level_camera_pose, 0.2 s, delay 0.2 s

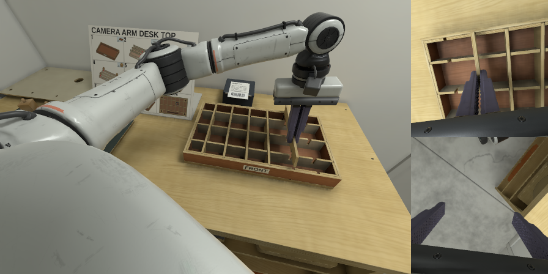R 451 295 -125, 0 100 0, -28 0 96, 128. L 244 363 348, 13 99 -9, -97 14 20, 5. Base. Head 41 46. Camera 456, 0 72 69, 100 0 0
R613574219500600500472500596128 L561591337513599491403514520005 B500500500 E500500

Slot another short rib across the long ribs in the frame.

L562592338508599493402510520000
